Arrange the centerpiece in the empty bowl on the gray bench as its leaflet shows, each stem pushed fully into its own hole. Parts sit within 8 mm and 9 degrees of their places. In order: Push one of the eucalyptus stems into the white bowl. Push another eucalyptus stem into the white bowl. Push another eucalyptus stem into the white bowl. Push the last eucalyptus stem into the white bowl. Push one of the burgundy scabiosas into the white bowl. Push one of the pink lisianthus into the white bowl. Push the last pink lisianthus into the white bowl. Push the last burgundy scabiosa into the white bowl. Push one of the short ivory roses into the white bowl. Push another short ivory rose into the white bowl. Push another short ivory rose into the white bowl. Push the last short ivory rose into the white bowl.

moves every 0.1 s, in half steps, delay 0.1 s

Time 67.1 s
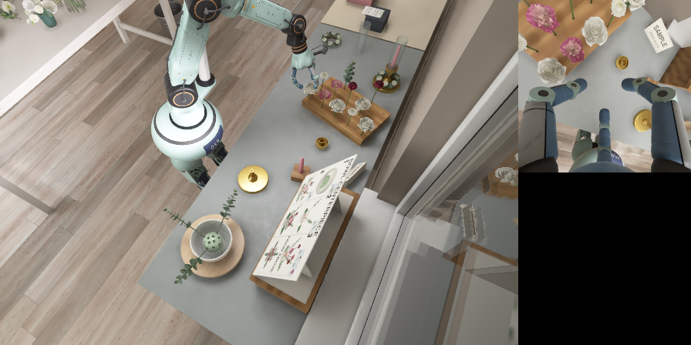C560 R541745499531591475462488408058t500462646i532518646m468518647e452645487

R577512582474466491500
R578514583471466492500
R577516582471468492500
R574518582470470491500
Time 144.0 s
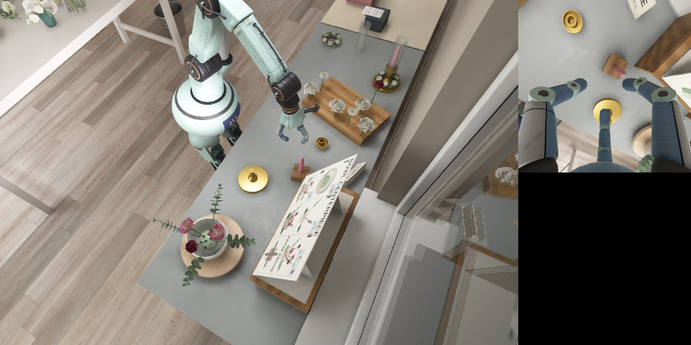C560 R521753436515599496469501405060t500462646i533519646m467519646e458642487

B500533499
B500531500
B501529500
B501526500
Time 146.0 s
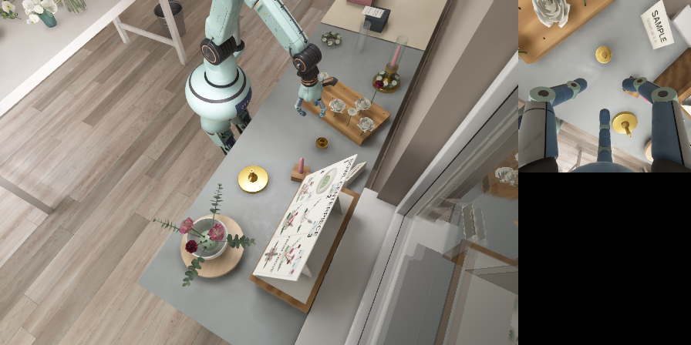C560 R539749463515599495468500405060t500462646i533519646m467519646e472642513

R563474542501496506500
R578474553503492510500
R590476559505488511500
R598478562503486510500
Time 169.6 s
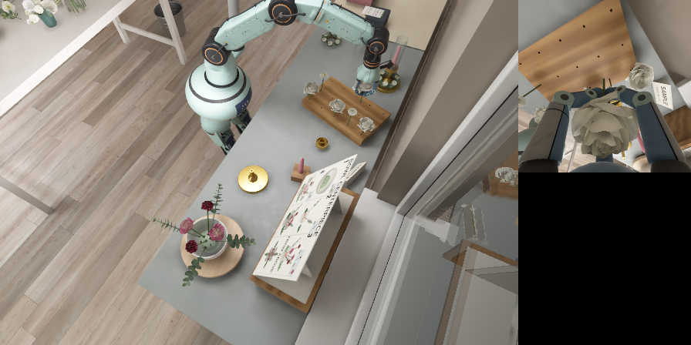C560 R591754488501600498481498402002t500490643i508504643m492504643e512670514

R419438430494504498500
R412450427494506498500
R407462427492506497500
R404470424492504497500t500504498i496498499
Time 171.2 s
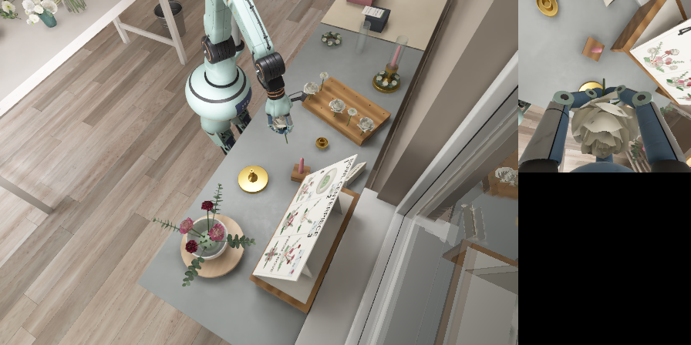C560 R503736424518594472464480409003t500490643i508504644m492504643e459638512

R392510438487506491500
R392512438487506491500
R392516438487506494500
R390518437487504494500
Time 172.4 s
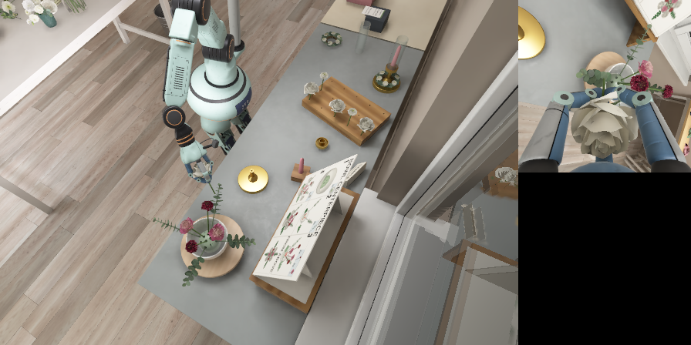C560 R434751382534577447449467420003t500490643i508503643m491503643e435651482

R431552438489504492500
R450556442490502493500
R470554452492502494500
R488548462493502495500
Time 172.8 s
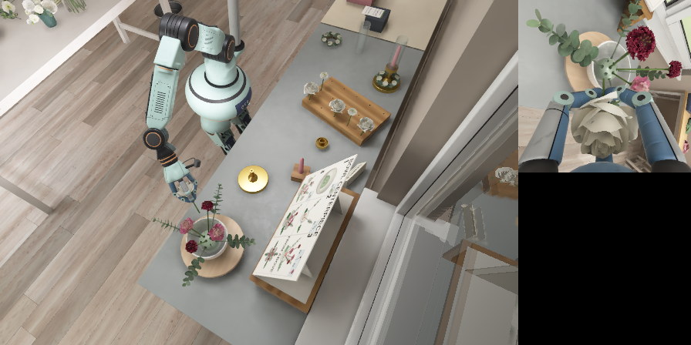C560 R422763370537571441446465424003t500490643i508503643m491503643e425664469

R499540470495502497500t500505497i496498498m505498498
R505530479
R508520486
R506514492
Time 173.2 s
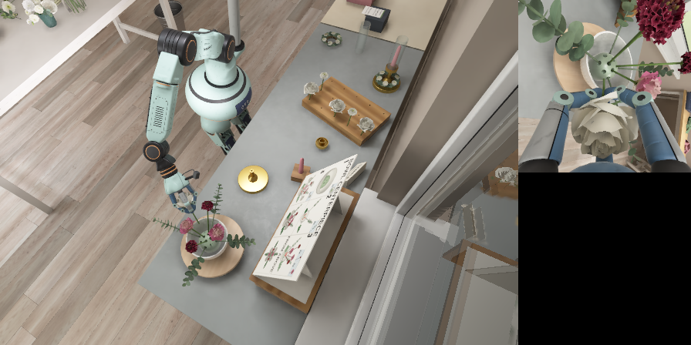C560 R422770365538570439445464425002t500490643i508503643m492504643e424670465

R503508495
R503506495
R502506497
hold
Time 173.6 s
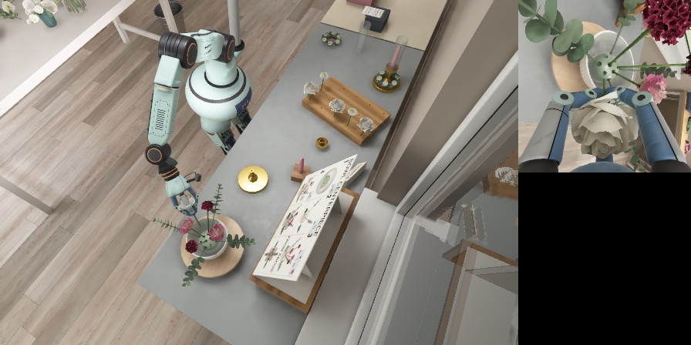C560 R423771363538570439445464425002t500490643i508503643m492504643e424671463

hold
hold
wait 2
R506502492
R512506487502500501500
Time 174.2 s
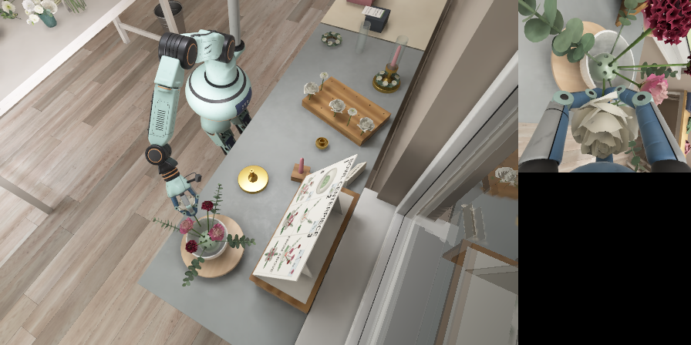C560 R423772363538570439445464425002t500490643i508503643m492504643e424672463

R512510487
R511510488
R507510490
R506510492
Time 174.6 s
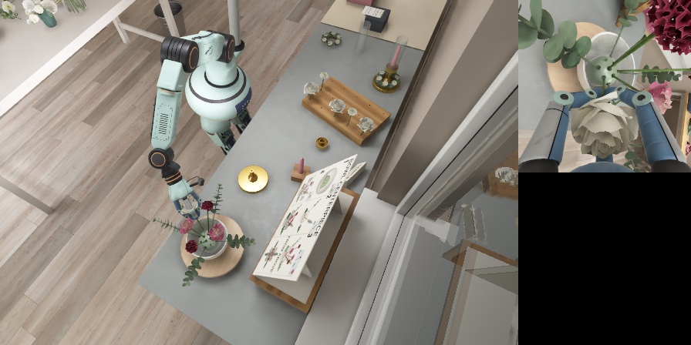C560 R425774360538570440445465424002t500490643i508503643m492504643e425675461

R504508491
R504508491
R506510492
R507512490
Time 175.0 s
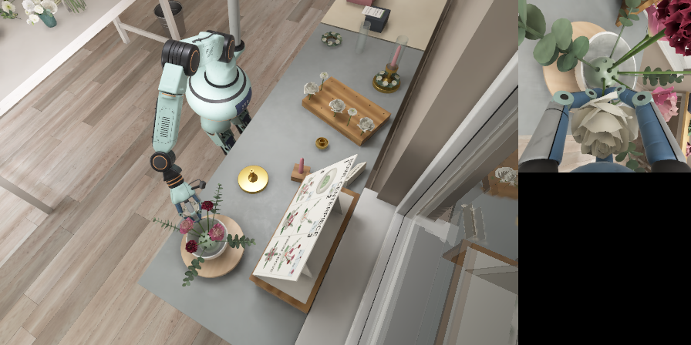C560 R426776358538570440445465424002t500490643i508503643m492504643e426677459

R507512490
R507510490
R506510492
R506508492
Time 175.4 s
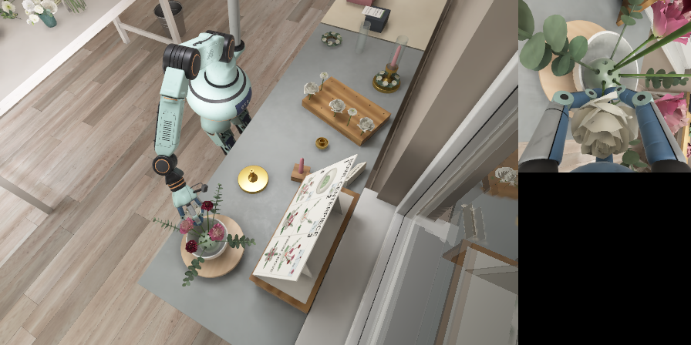C560 R428779356537570440445465424002t500490643i508503643m492504643e426679457

R505506493
R503504495
R502502497
hold
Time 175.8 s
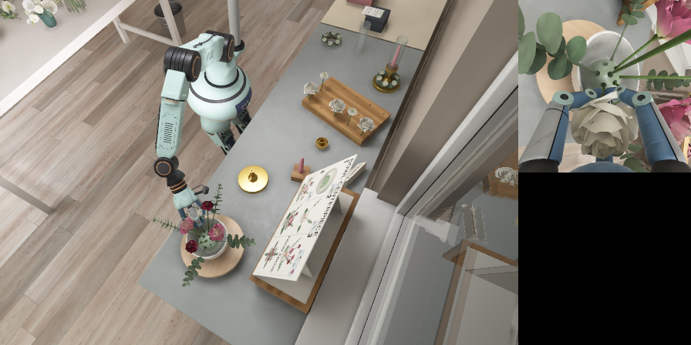C560 R428779355537570440445464424002t500490643i508503643m491504643e426680457

hold
R502504497
R503504495
R503504495
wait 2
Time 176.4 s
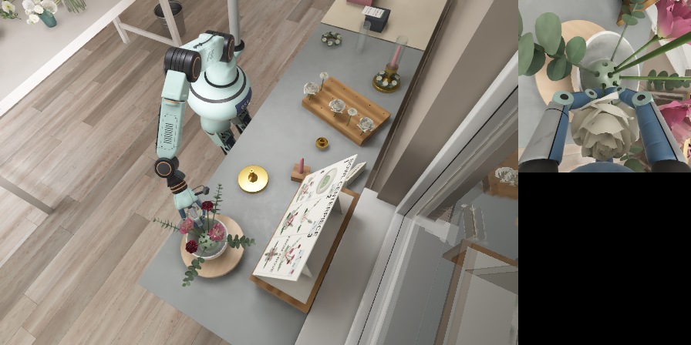C560 R429780355538570440445464424002t500491643i508503643m491504643e426681457

R501502498t500502499i498499499m502498499
R500502500t500500499i499500500m501500500
Rt500498500i502501500m498501500
R498500499t500499500i501501500m499501500
R501496496498500499500t500498501i502501500m498502500
R503494495495500497500t500499500i501501500m500501500
R503492495493500495500t500490502i509506502m492505502
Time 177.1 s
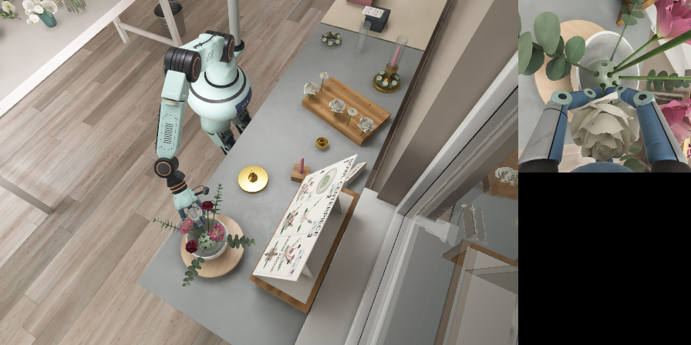C560 R429779355538570439445464425006t500489643i510504643m489505643e426681457

R502492494492500497500t500488502i510507502m490507502
R502494494492500497500t500488503i511507503m489507503
R503494495493500495500t500493502i508505502
R502494497493500495500t500494501i506504501m494504501
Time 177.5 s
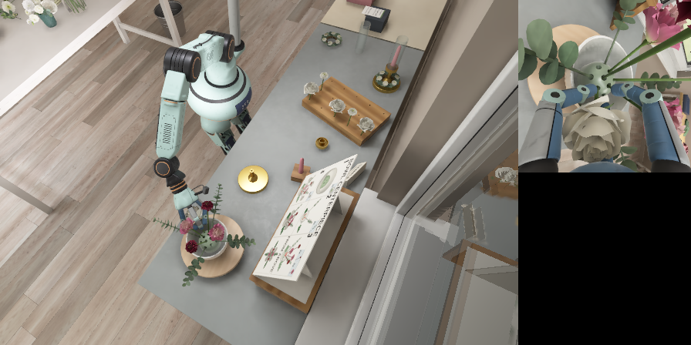C560 R429778353540565436444462427028t500477645i519510645m481511645e426681457

R502494497493500495500t500494500i506504500m494503500
R503494495t500494500i505503500m495503500
R503494495t500494500i505503500m495503500
R503494495i504503500m496503500
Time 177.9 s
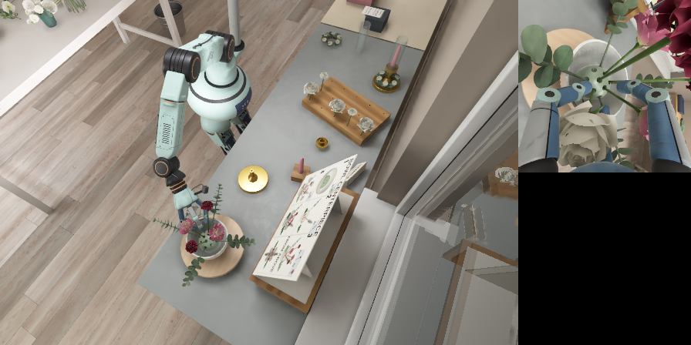C560 R430776352542562433443461428046t500469646i527515646m473515646e426681457

R502494497t500494500i505503500m495503500
R499492502
R495492507t500494500i505503500m495503500
R493492510
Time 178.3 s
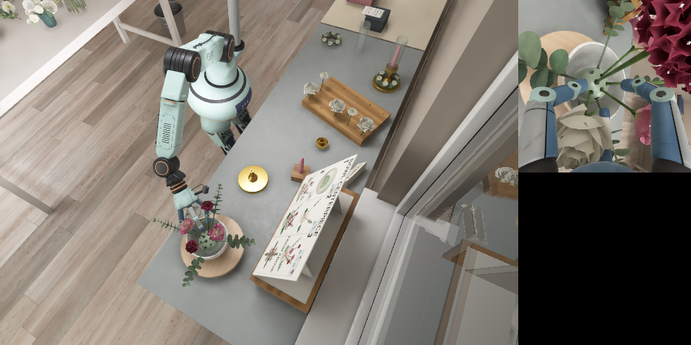C560 R430775352542562433443461428058t500462646i532518646m468518647e426680457

R493492510t500495500i505503500m495503500
R494492513
R494494513t500495500i505503500m495503500
R494494513
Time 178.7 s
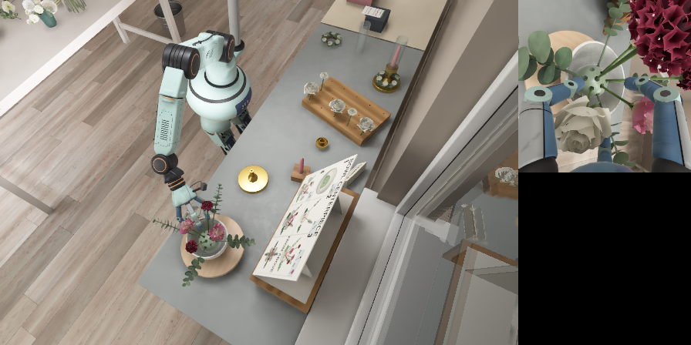C560 R429773354542562433443461428068t500458646i536521646m464521647e425678458

R492494511t500495500i505503500m495503500
R491494513
R491494513t500495500i505503500m495502500
R491492516m497502500
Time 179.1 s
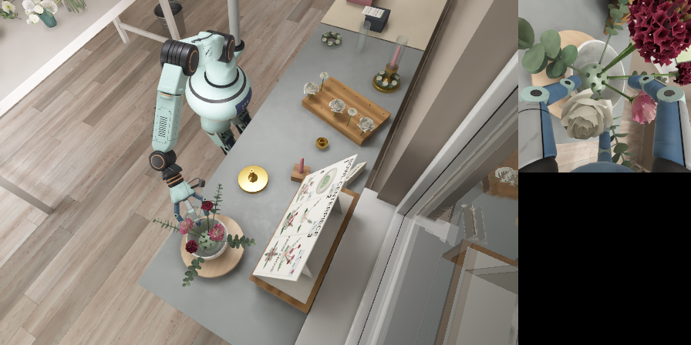C560 R427772357542561433443461428080t500452646i541524646m459524647e424675460

R491492516
R490490517
R487488518
R486484520
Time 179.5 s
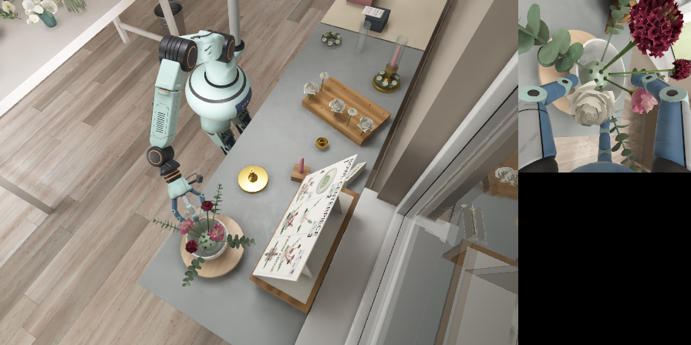C560 R425769361542561433443461428086t500449646i544525646m456526647e423672463

R489482519
R494488513
hold
hold
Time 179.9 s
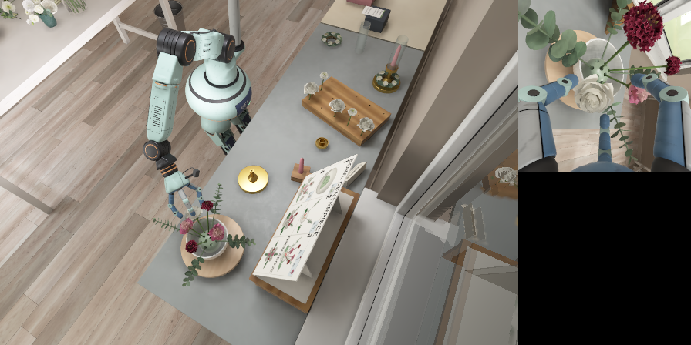C560 R423767364542561433442461428086t500449646i544525646m456526647e423670465

hold
hold
R495492507
R492484514t500501500i499500500m500499500
R489476522500498503500t500505500i495497500m505497500
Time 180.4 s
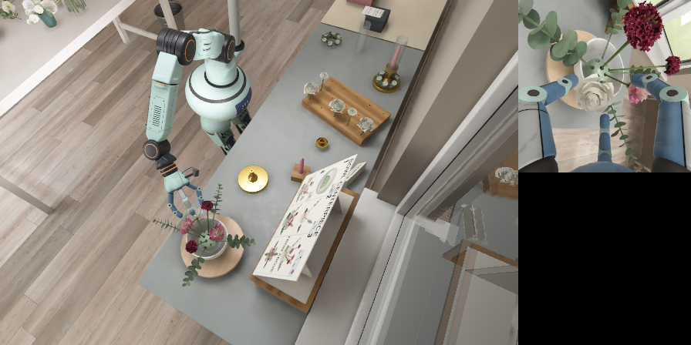C560 R422765365542562433443461428086t500449646i544526646m456526647e423668466

R493472527504498505500t500503500i497498500m502499500
R507464535507498507500t500505500i494497500m506497500
R523458543507496510500t500499500i501500500m499500500
R549454552511494513500i501501500m499500500
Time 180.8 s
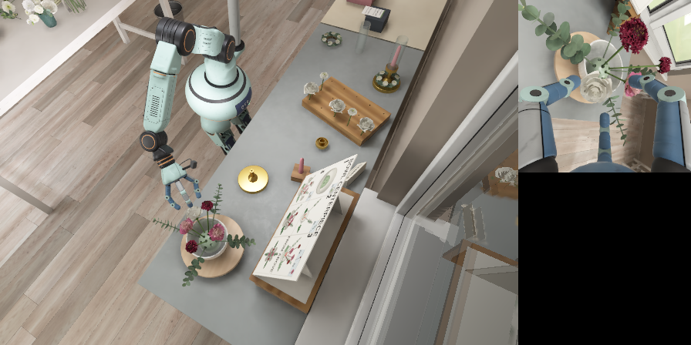C560 R422759372540565435445460426076t500454646i540523646m460523647e426659474

R574456558514492515500i502501500
R593464559514492518500
R605468560516492519500
R610476556517492517500
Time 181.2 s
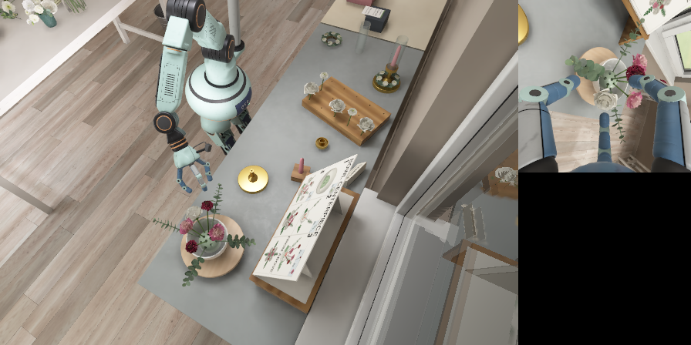C560 R436751383535574443453461421080t500452646i541524646m459524647e436650484

R612480553517492517500
R615484552517490517500
R613488551517490514500
R614492550517490514500
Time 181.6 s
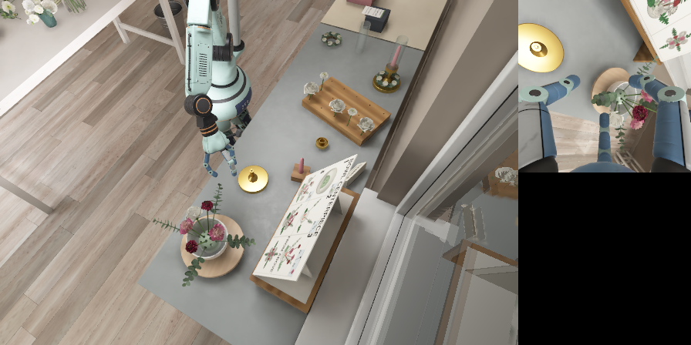C560 R463746398527586456465466413080t500452646i541524646m459524647e451643498

R616494551517490514500
R616496551517490514500
R616498551515490513500
R612502550516490512500
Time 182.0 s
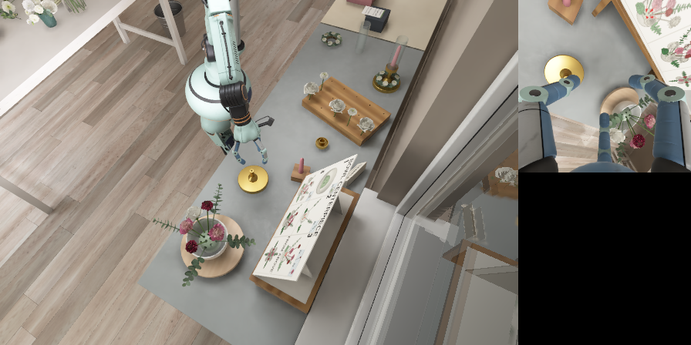C560 R485745408520592467474472408080t500452646i541524646m459524647e457642501

R615504552516490512500
R616506551515490510500
R615508552515488510500
R613508551513488509500
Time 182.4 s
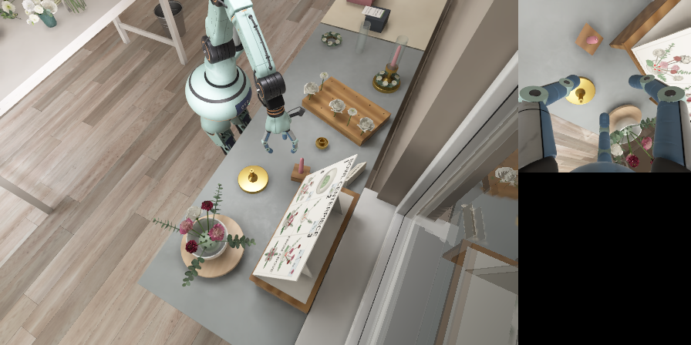C560 R513746421511597479485481403080t500452646i541524646m459524647e469645501

R612510553513490509500
R612514553513490506500
R613516556513490506500
R613516556511490505500
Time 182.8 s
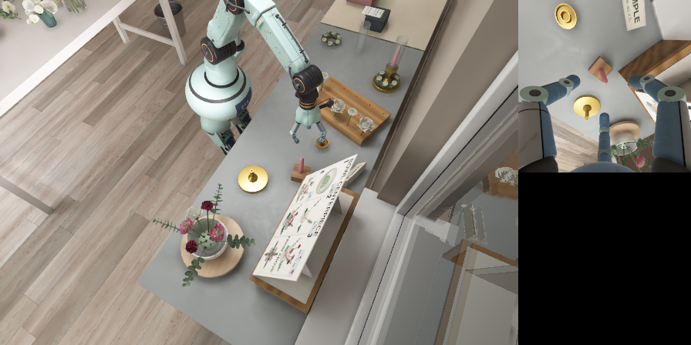C560 R534748431506599488492488401080t500452646i541524646m459524647e479650499

R611518555511490505500
R610520556509492504500
R610522559509492504500
R607524557508492503500
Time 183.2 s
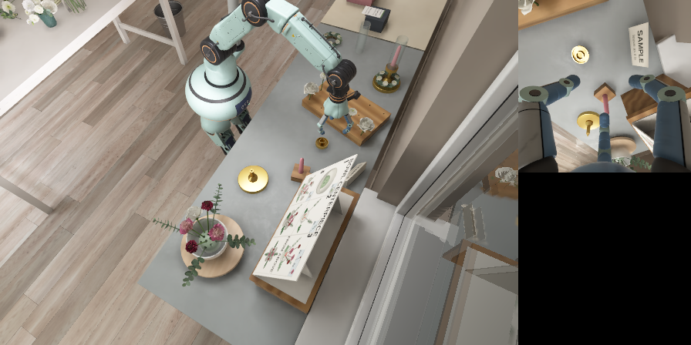C560 R562753446501600496500496400080t500452646i541524646m459524647e498663497

R607528559506494502500
R600528556
R590528552
R574526545
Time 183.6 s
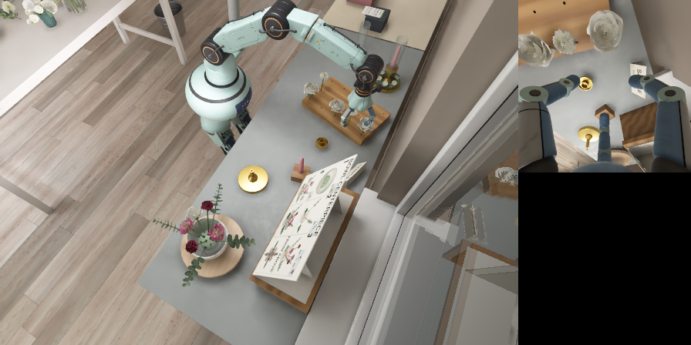C560 R582758457498600500504500400080t500452646i541524646m459524647e509675499

R553522533
R535516520
R521512512
R511508505
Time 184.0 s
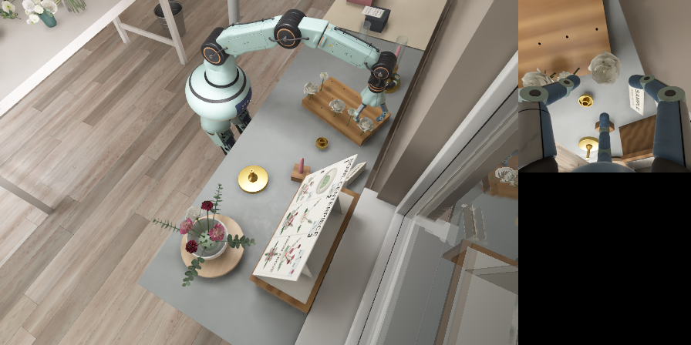C560 R595762465499600500504500400080t500452646i541524646m459524647e518686501

R506504502
hold
hold
hold
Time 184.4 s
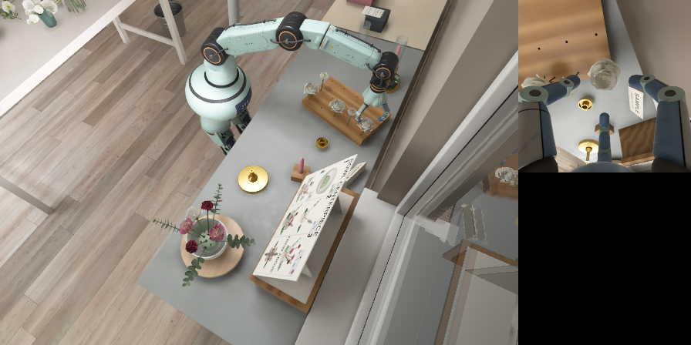C560 R596764466499600500504500400080t500452646i541524646m459524647e519687501

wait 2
R499512502
R499526502
R499534502
R499540502
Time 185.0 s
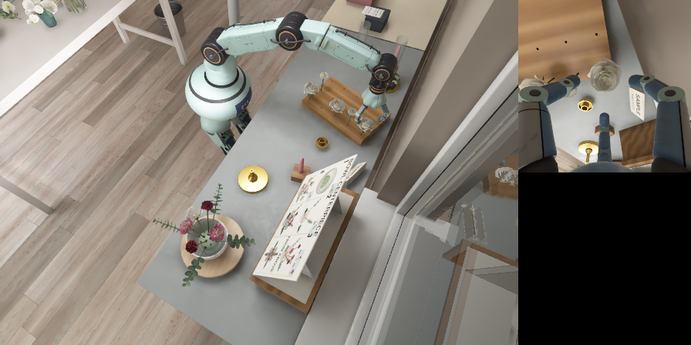C560 R596767466499600500504500400080t500452646i541524646m459524647e519688501

R500544500
R500546500
R500542500
R500534500m501500500
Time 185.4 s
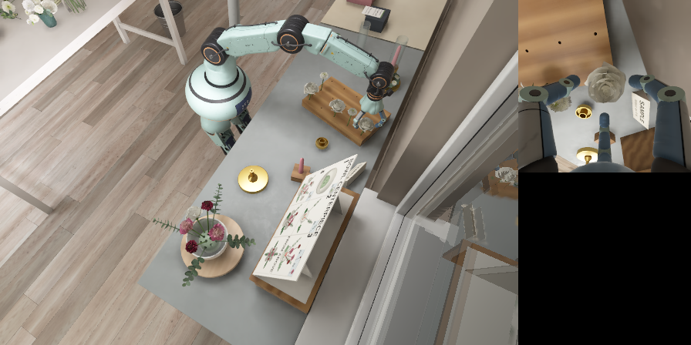C560 R596777466499600500504500400080t500452646i541524646m459524647e520692500

R500528500t500504500i495497499m505497499
R500526500t500505500i496498500m504498500
R500524500i496498500
R500520500i497498500m503498500
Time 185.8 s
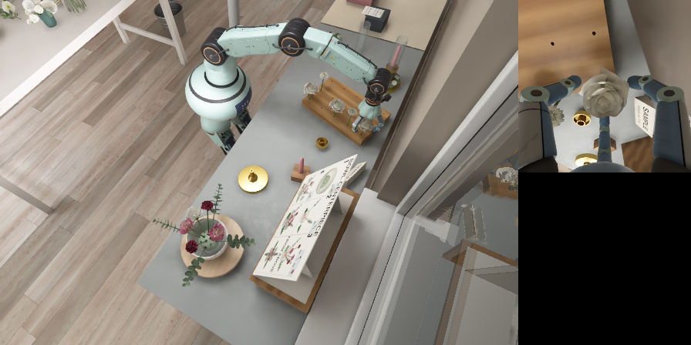C560 R596783466499600500504500400072t500455646i538522646m462522646e521694500

R500516500t500506500i492495499m508495499
R500516500t500505500i496498500m504498500
R500514500i497498501m503498501
R500512500t500504501i497498501m503498501
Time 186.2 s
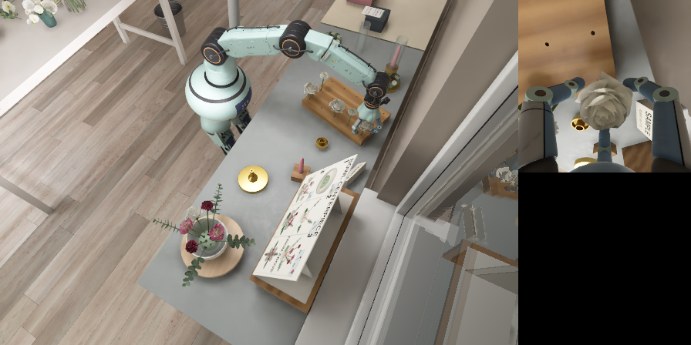C560 R596787466499600500504500400060t500461646i533519646m467519646e522696500

R500512500t500504500
R500512500t500505500i496497500m505498500
R500510500t500505500i496498500m504498500
R500508500t500503500i496498499m504498499
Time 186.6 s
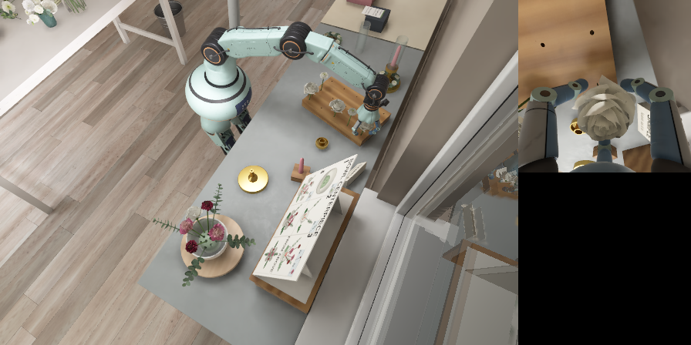C560 R596790466499600500504500400052t500465646i529517647m471517647e522697500

R500506500t500506498i492495497m508495497
R500506500t500501500i498499500m502499500
Rt500505499i495497499m505497499
Rt500501501i501501501m499501501
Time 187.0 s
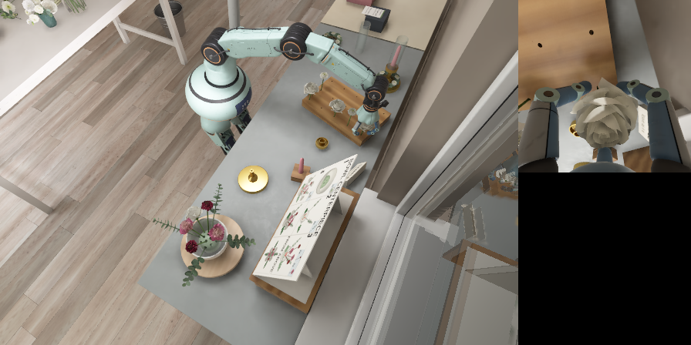C560 R596791466499600500504500400041t500470646i524514645m476514646e522697500

Rt500502500i497499500m503498500
Rt500502501i498499501m502499501
Rt500511501i491495501m509495501
Ri491495501m509495501
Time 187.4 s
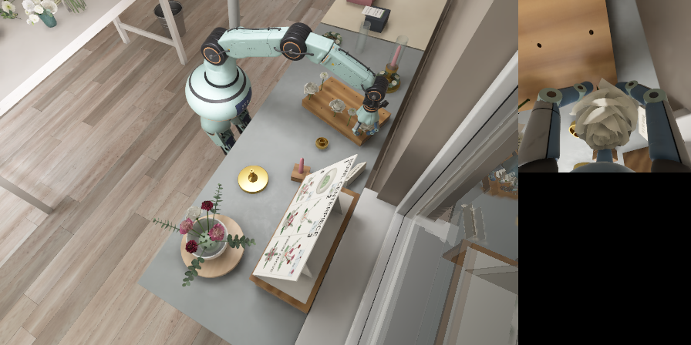C560 R596791466499600500504500400035t500473646i522513646m479512646e522697500

Rt500512500i490494500m510494500
Rt500504498i496498498m504498498
Rt500508497i491495496m509495496
Rt500501499i499499499m502499499
